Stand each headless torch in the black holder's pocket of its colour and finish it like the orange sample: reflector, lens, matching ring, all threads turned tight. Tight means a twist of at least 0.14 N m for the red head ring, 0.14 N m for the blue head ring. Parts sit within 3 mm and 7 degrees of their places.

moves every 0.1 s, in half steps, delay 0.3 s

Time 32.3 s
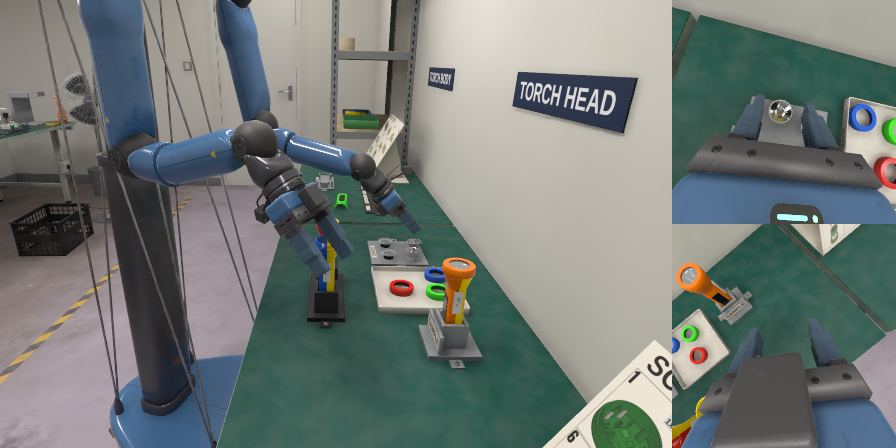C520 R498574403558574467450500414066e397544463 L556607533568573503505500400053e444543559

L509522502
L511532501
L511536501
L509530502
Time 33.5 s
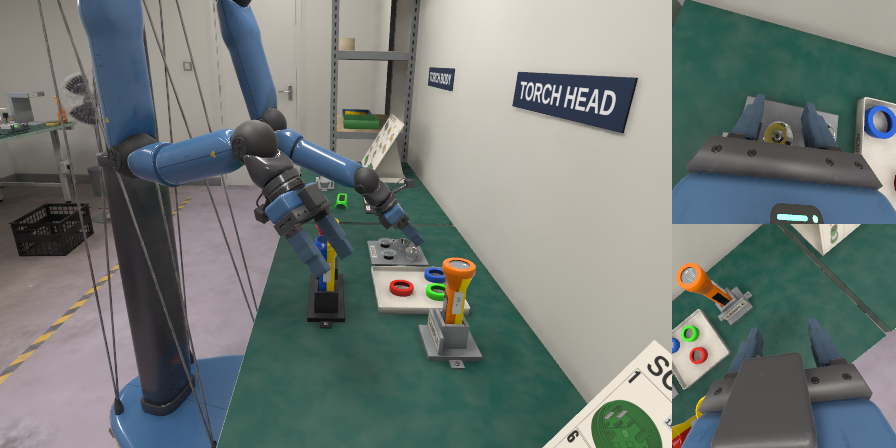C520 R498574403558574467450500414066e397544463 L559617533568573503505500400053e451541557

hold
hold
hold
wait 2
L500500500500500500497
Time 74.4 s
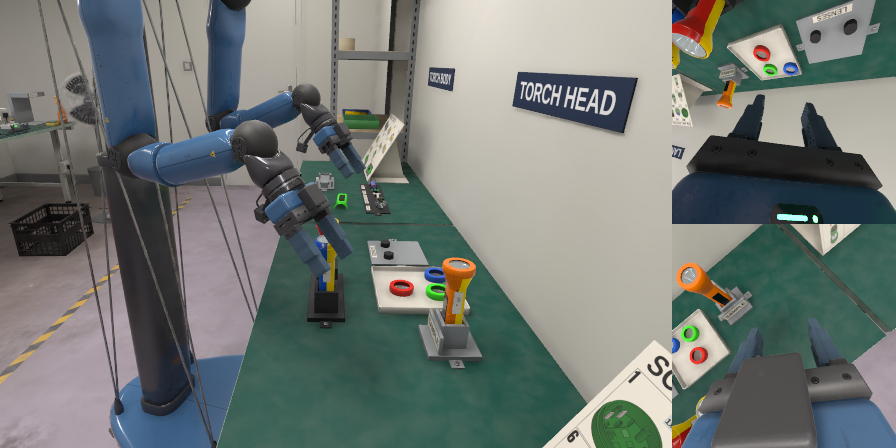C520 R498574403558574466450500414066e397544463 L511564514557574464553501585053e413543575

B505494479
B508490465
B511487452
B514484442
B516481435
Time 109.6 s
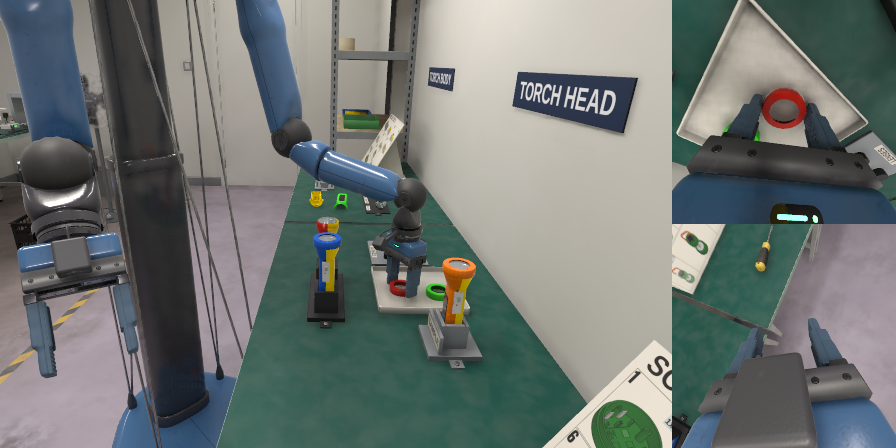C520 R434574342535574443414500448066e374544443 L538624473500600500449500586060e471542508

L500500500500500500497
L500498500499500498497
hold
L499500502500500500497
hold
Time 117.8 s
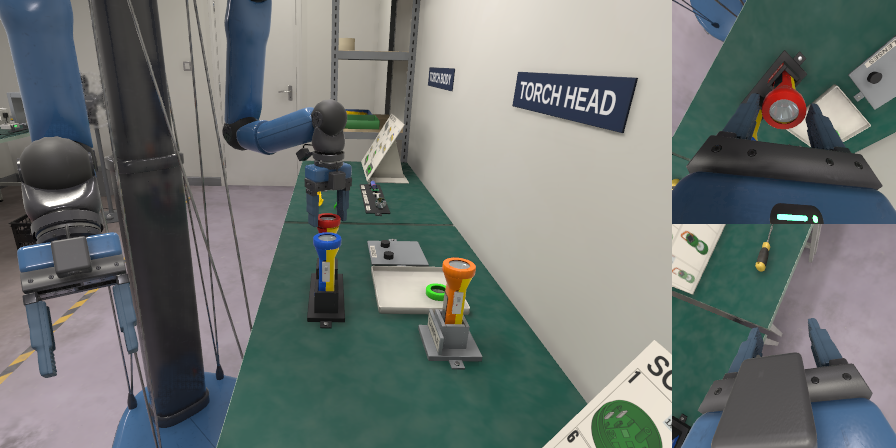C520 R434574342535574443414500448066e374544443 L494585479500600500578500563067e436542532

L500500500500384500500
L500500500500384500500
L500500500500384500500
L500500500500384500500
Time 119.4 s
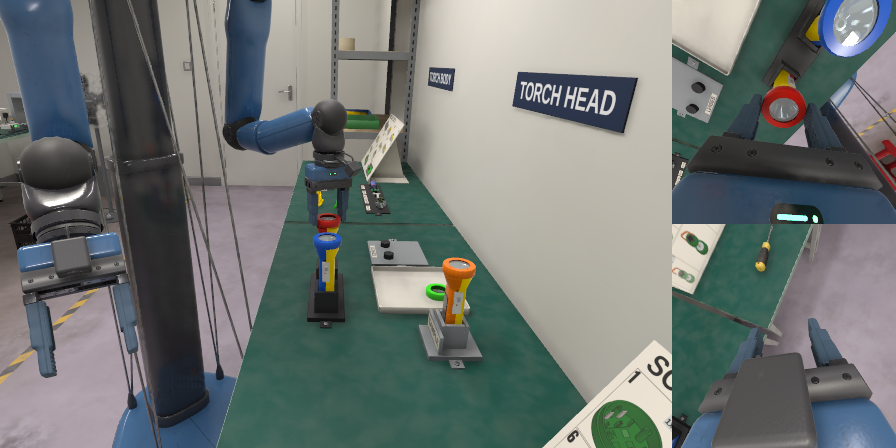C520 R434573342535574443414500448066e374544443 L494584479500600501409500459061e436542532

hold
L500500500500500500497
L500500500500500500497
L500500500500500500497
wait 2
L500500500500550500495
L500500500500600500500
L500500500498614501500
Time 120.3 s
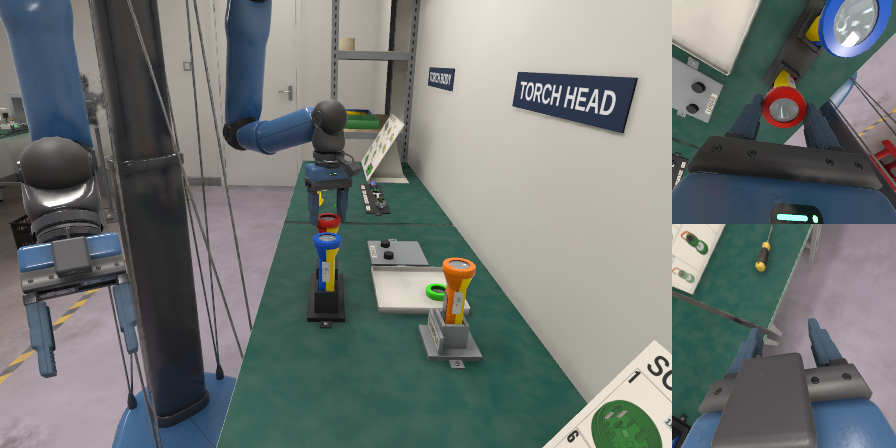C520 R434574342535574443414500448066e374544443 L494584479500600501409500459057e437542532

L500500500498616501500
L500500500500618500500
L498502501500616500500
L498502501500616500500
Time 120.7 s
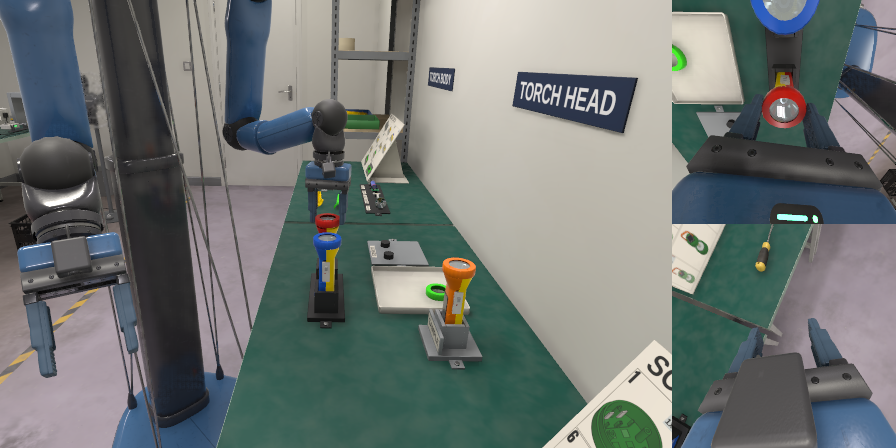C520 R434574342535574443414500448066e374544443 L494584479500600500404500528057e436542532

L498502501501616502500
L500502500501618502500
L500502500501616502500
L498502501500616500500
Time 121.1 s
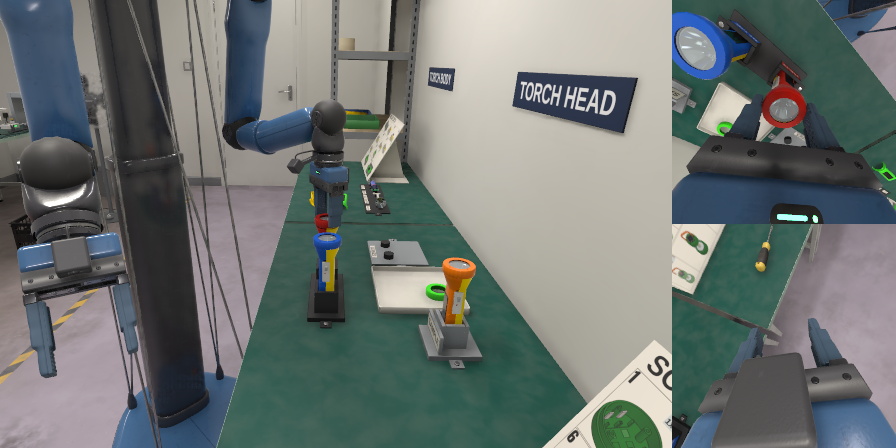C520 R434574342535574443414500448066e374544443 L494584479501600500462500593057e436542532

L498502501500616500500
L498502501501616502500
L500502500501618502500
L501502502501618502500
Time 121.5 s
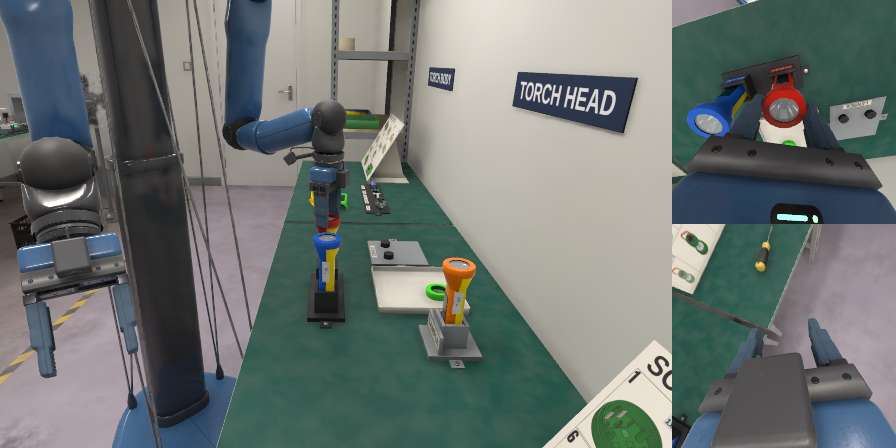C520 R434574342535574443414500448066e374544443 L494584479500600500539500592057e436542532

L499502502500616500500
L498502501500616500500
L498502501501616502500
L501502502501618502500
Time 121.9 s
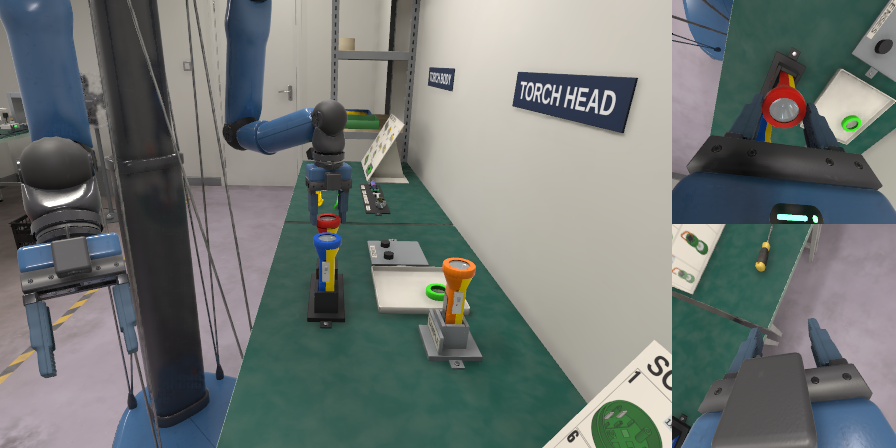C520 R434574342535574443414500448066e374544443 L494585479500600500599500516057e436542532

L499502502501618502500
L498504501501616502500
L498504501501616502500
L501504502500616500500
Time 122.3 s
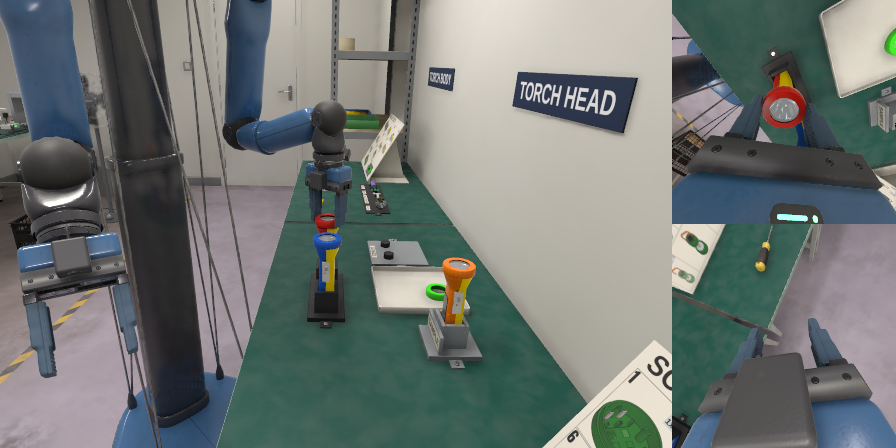C520 R434574342535574443414500448066e374544443 L494585479500600500581500441057e436542532

L501504502500608500510
L501502502500566500509
L500502500500522500500
hold
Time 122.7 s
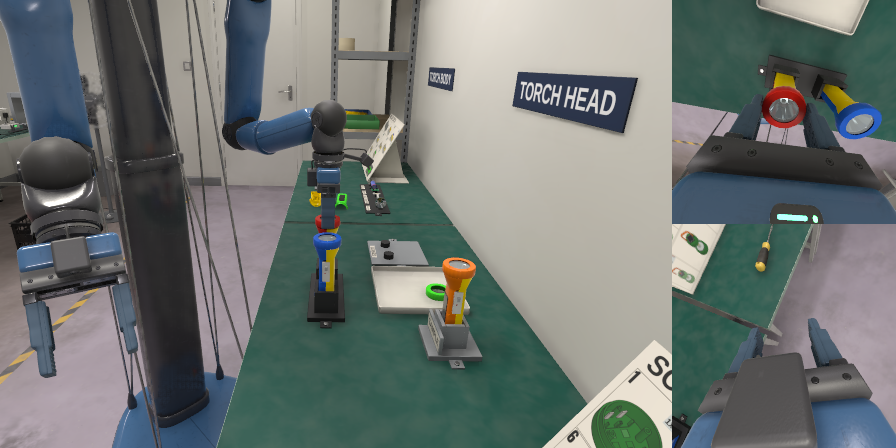C520 R434574342535574443414500448066e374544443 L494585479500600500494500400057e436542532

hold
L500500500500500500500
L500500500500492500500
L500500500500450500500
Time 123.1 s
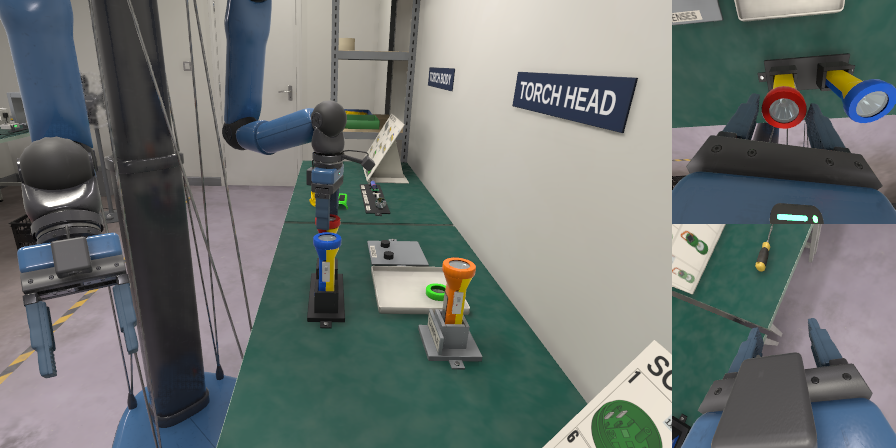C520 R434574342535574443414500448066e374544443 L494585479500600500475500403066e436542532

L500498500500406500500
L500498500500388500500
L500500500500384500500
L500500500500384500500
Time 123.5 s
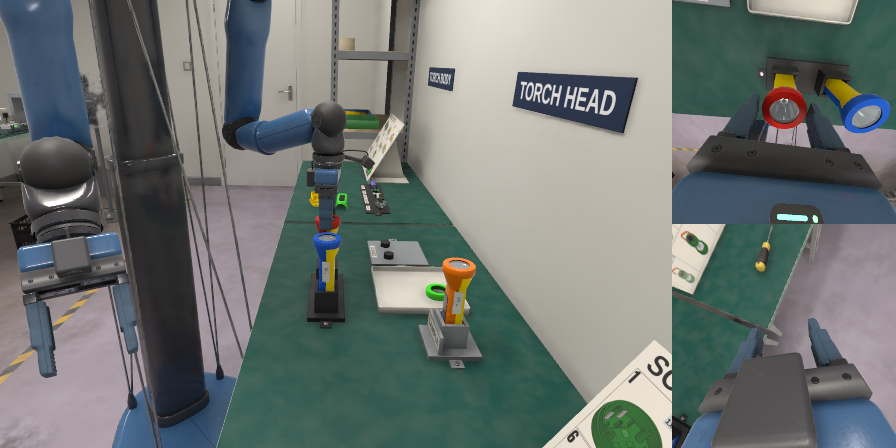C520 R434573342535574443414500448066e374544443 L494585479500600500501500400066e436542532

L500500500500384500500
L500498500500382500500
L500498500500384500500
L500500500500384500500
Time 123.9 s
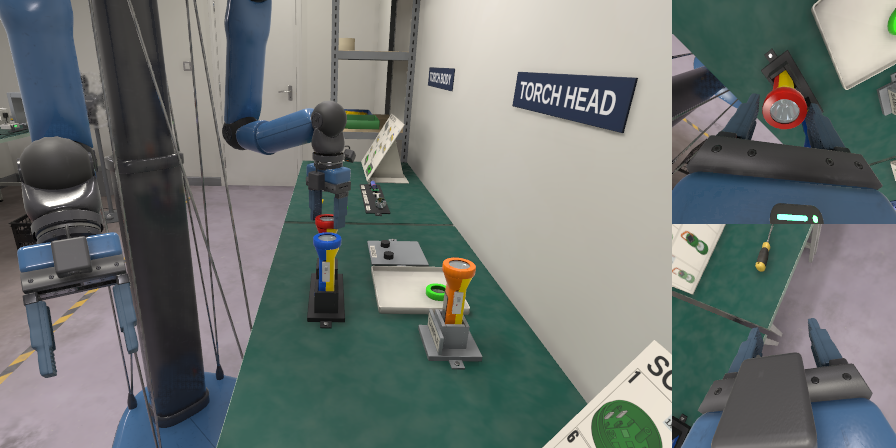C520 R434573342535574443414500448066e374544443 L494585479500600500579500438066e436542532

L500500500500384500500
L500500500500384500500
L500500500500384500500
L500500500500384500500
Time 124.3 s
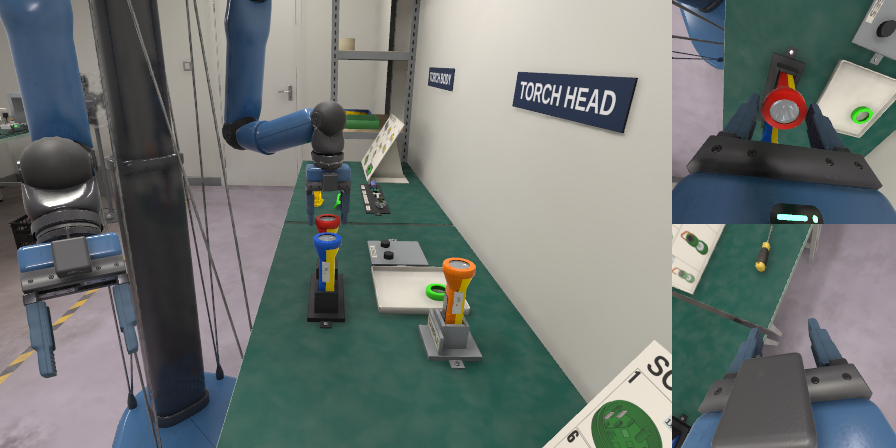C520 R434574342535574443414500448066e374544443 L494585479500600500599500512066e436542532

L500498500500384500500
L500498500500384500500
L500500500500382500500
L500500500500382500500
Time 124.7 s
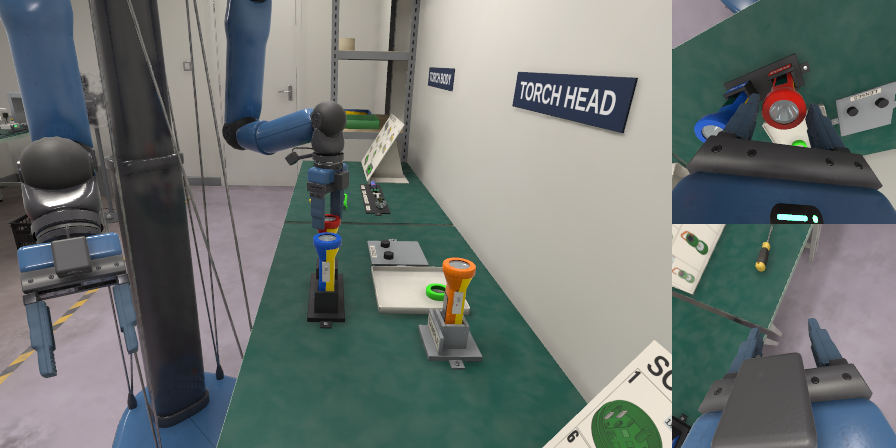C520 R434574342535574443414500448066e374544443 L494585479500600500553500585066e436542532

L500500500500384500500
L500498500500384500500
L500498500500384500500
L500500500499384498500
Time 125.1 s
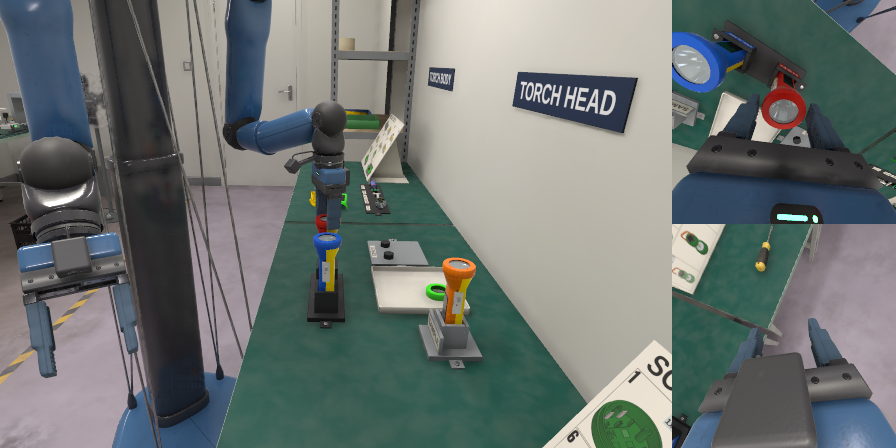C520 R434574342535574443414500448066e374544443 L494585479500600501456499590066e436542532

L501500502499384498500
L499500502500384500500
L500500500500392500495
L500500500500432500500
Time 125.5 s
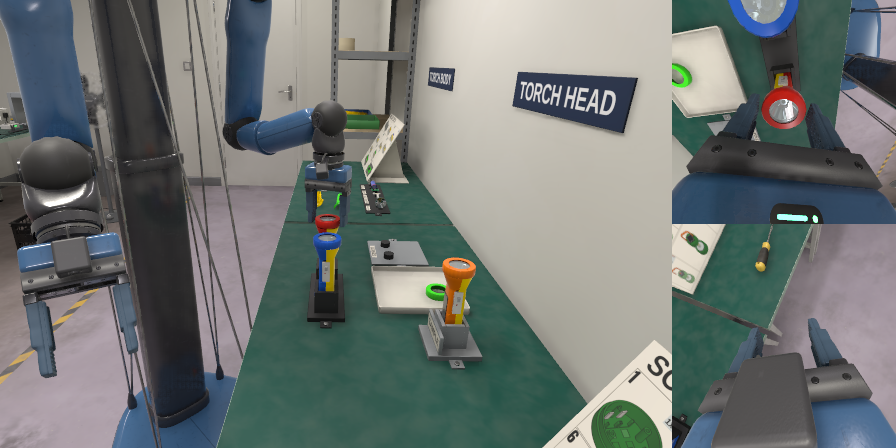C520 R434574342535574443414500448066e374544443 L494585479500600500402500521066e436542532

hold
hold
hold
L500498500500500500495
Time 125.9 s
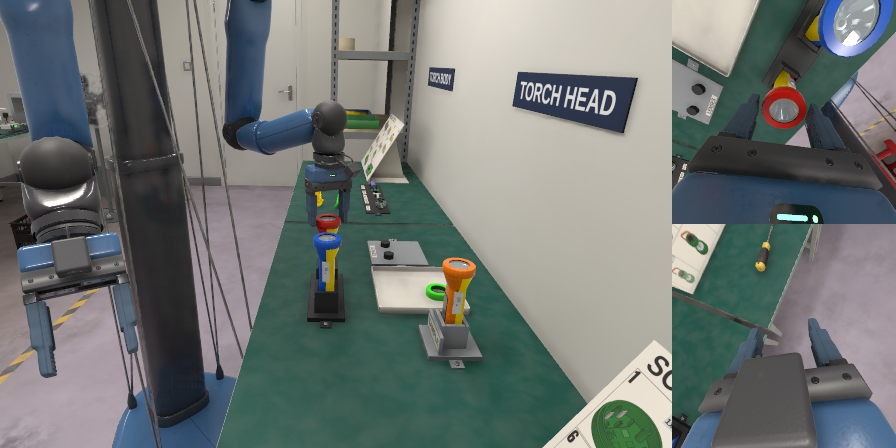C520 R434574342535574443414500448066e374544443 L494585479500600500409500459066e436542532

hold
L500500500500500500495
hold
hold
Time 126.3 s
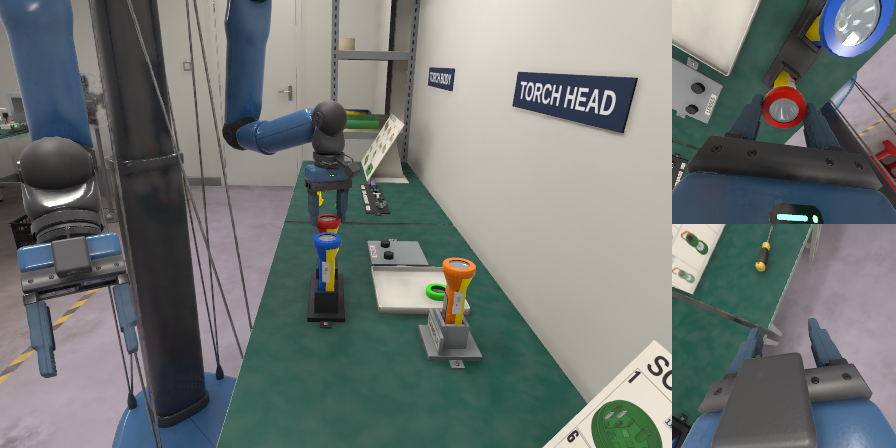C520 R434574342535574443414500448066e374544443 L494585479500600500409500459057e436542532

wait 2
L500500500500550500500
L500500500500600500500
L499500498500614500500
L499500498500616500500
L500500500500618500500
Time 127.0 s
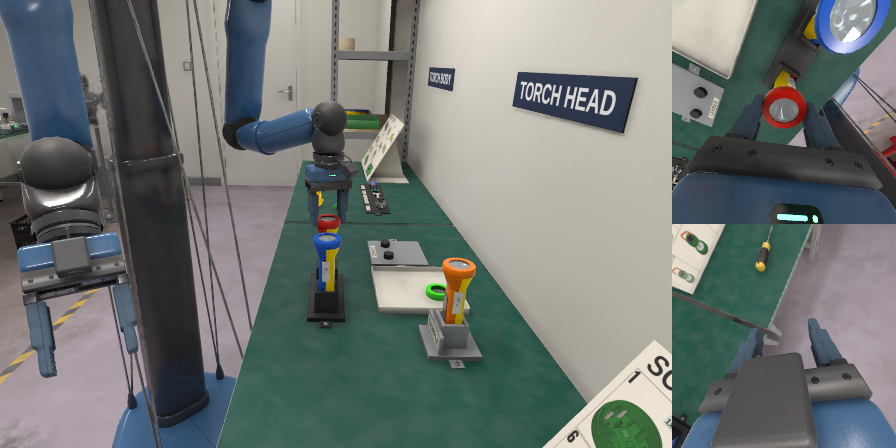C520 R434574342535574443414500448066e374544443 L494585479500600500403500474057e436542532

L500500500499616502500
L498500501501616502500
L498500501500618500500
L498500501501616502500
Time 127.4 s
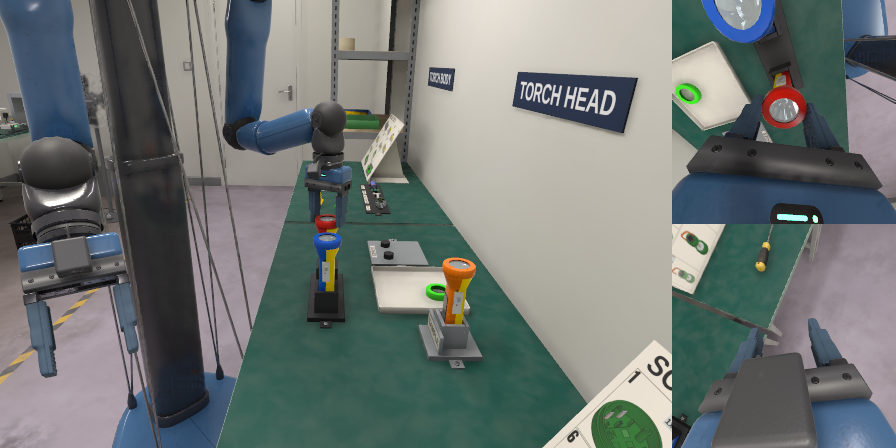C520 R434573342535574443414500448066e374544443 L494585479501600500419500559057e436542532

L498500501501616502500
L498500501501616502500
L498500501501616502500
L500502500501616502500
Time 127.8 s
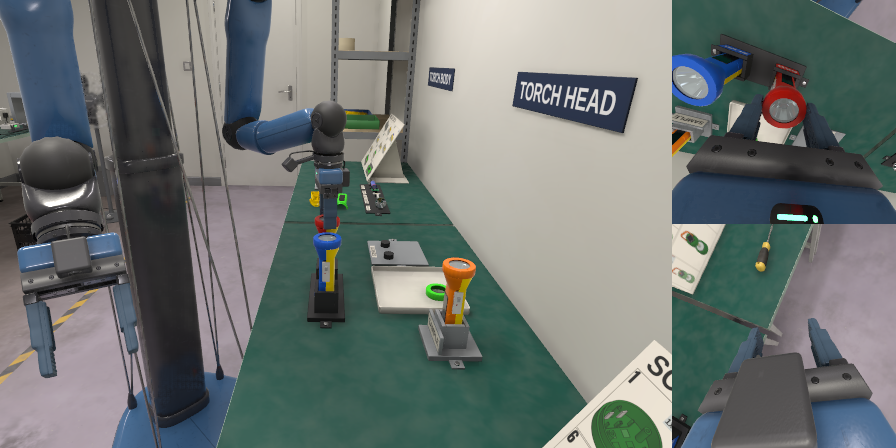C520 R434574342535574443414500448066e374544443 L494585479500600500495500600057e436542532

L500502500500618500500
L498502501500618500500
L498502501500616500500
L501502502501616502500
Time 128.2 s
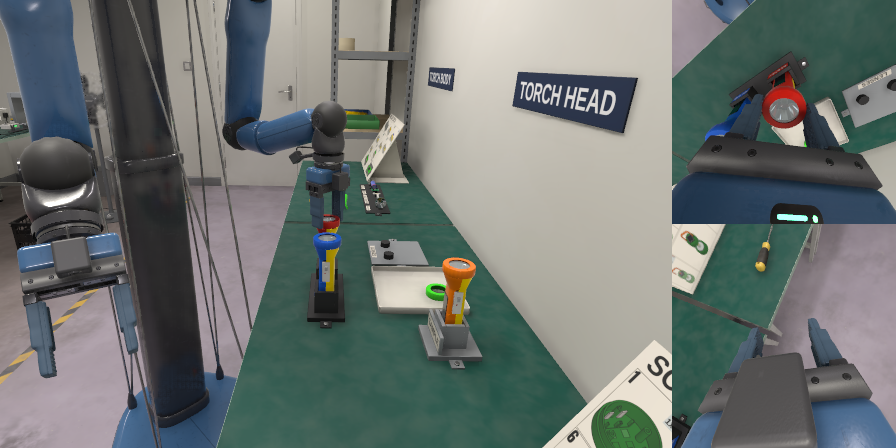C520 R434574342535574443414500448066e374544443 L494585479500600500567500574057e436542532

L501502502501616502500
L499502502501616502500
L498502501500616500500
L498502501501618502500
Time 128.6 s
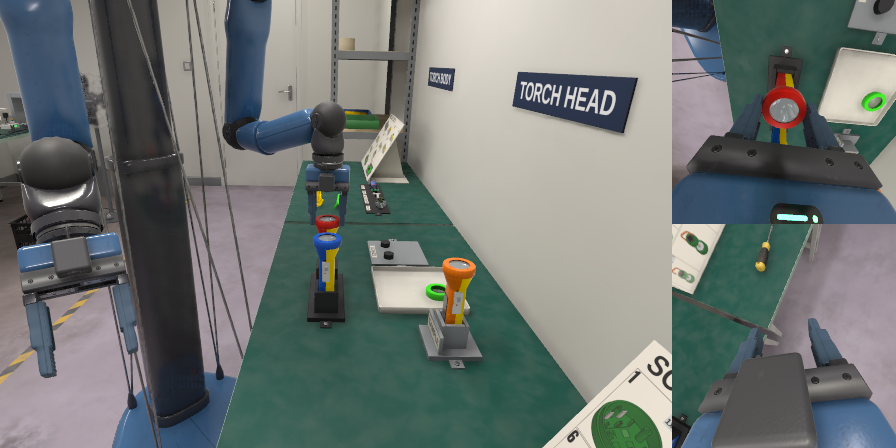C520 R434574342535574443414500448066e374544443 L494585479500600500598500482057e436542532

L501502502501618502500
L501502502501616502500
L501502502500612500500
L500502500500594500500
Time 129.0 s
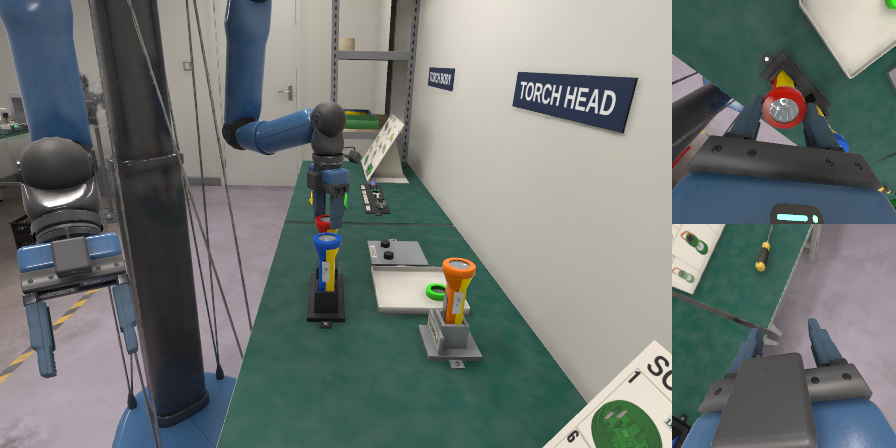C520 R434574342535574443414500448066e374544443 L494585479501600500557500418057e436542532

L498500501500568500500
L498500501500538500500
hold
hold
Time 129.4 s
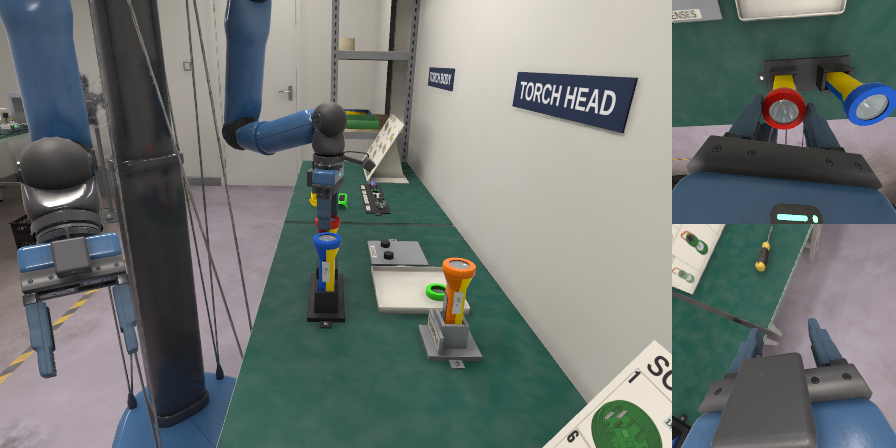C520 R434574342535574443414500448066e374544443 L494586479500600500470500405058e436542532

L500500500500502500511
hold
hold
hold
hold
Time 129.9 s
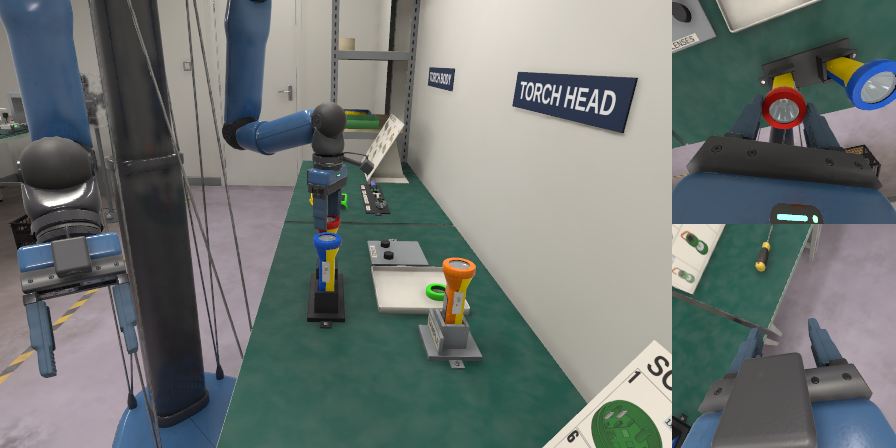C520 R434573342535574443414500448066e374544443 L494586479500600500455500411057e436542532

hold
hold
hold
L500476500
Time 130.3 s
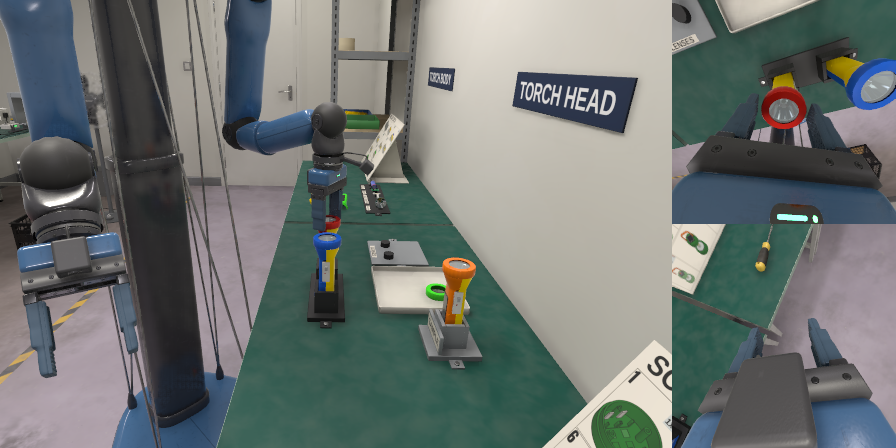C520 R434574342535574443414500448066e374544443 L494586479500600500455500411068e436542532

L502454501499500498500
L510450499493496492500
L520458498485488484500
L533470499476482474500
L546480499467476466500
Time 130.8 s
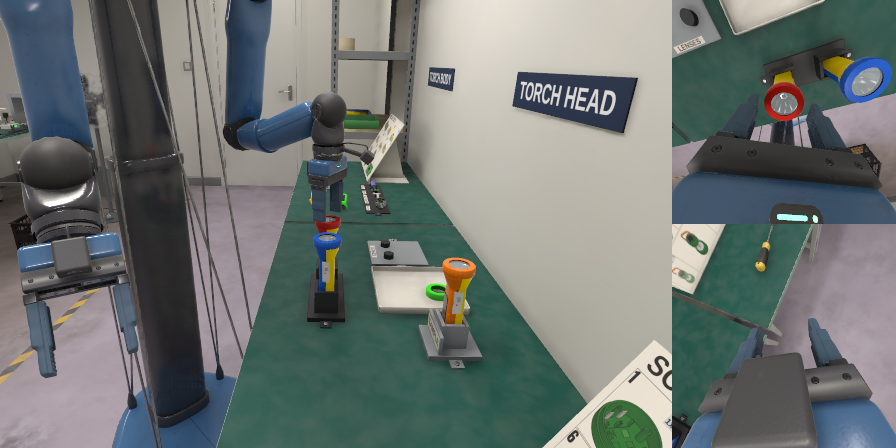C520 R434574342535574443414500448066e374544443 L494579479502600499455500411068e437542532

L550484500461474461500
L550482500463474459500
L548482499465476460500
L542484500470480467500
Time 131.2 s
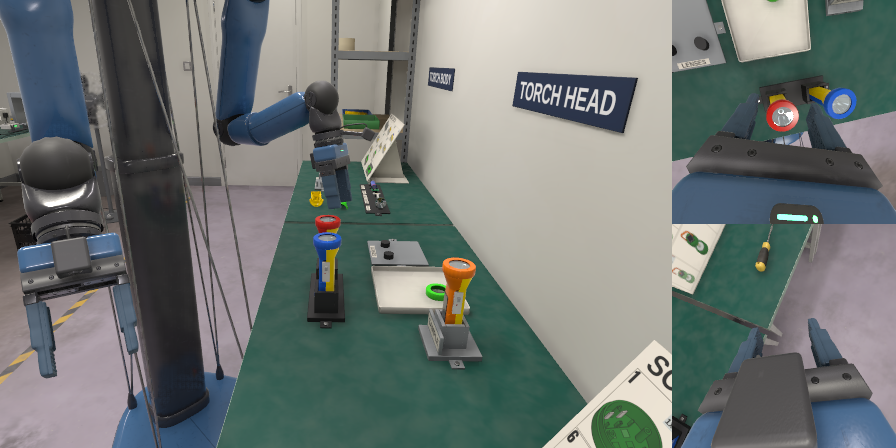C520 R434574342535574443414500448066e374544443 L503573478524595480468489406068e429540536

L530488502478486475500
L519492501487490483500
L508496500493494492500
hold
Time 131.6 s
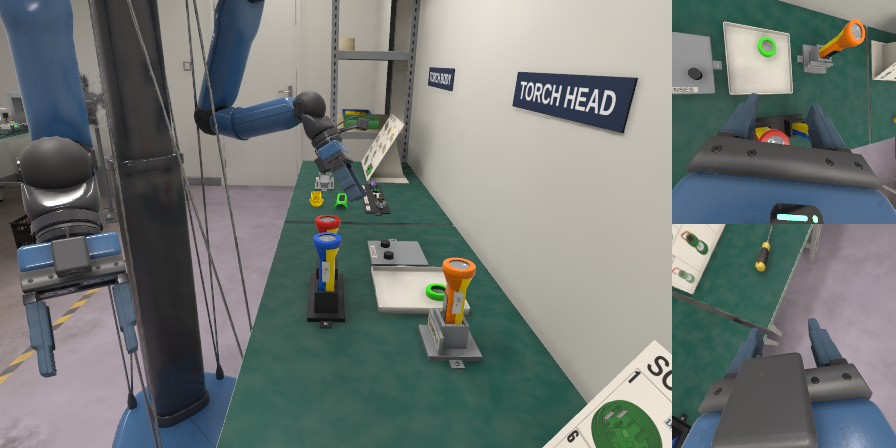C520 R434573342535574443414500448066e374544443 L512569478552578465479472406068e416534541

hold
hold
hold
hold
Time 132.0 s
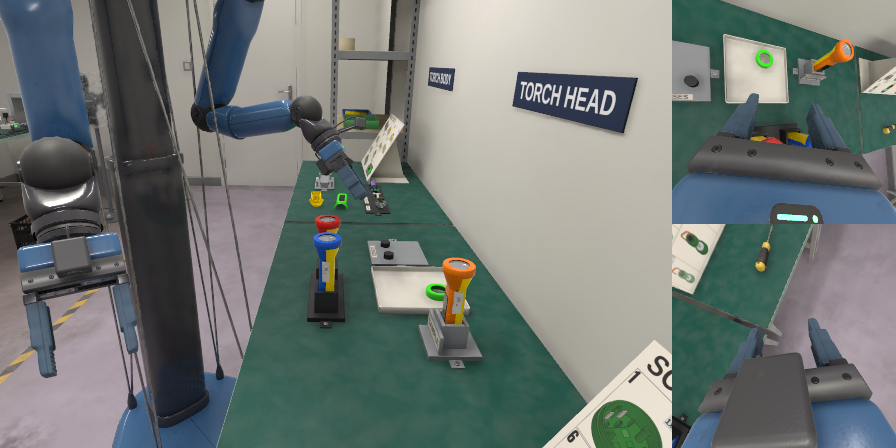C520 R434573342535574443414500448066e374544443 L514569478557573463480469407068e413532543

hold
hold
hold
hold
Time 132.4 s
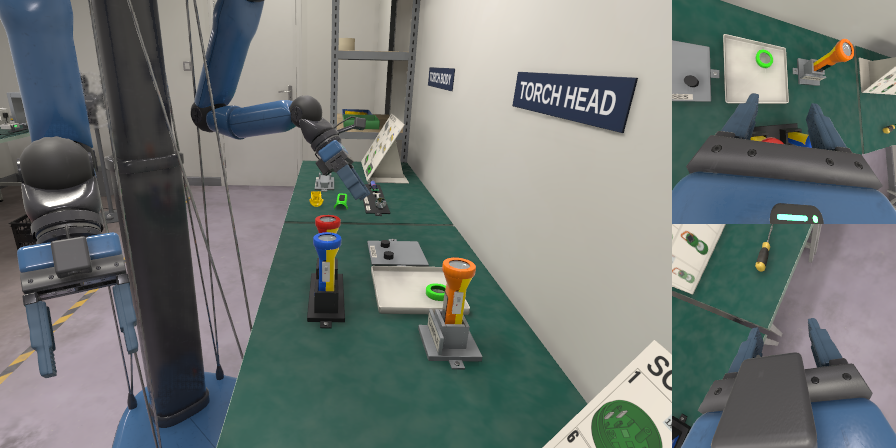C520 R434574342535574443414500448066e374544443 L514569478557573464480469407068e413532543

hold
hold
hold
hold
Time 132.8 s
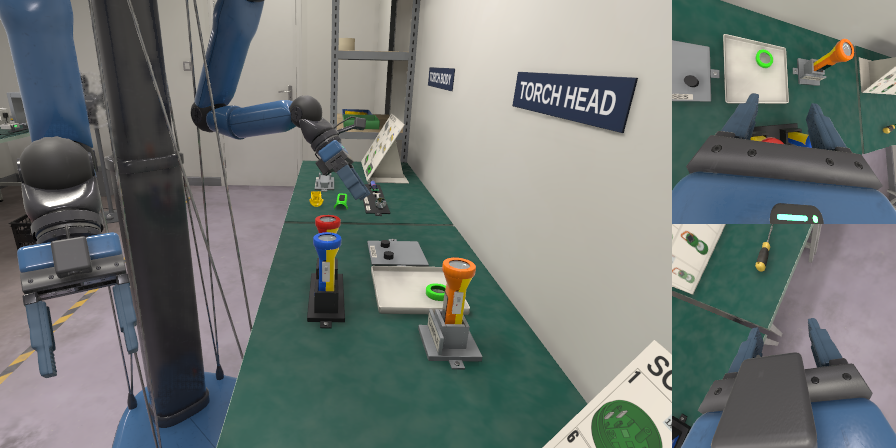C520 R434574342535574443414500448066e374544443 L514569478557573464480469407068e413532543

done
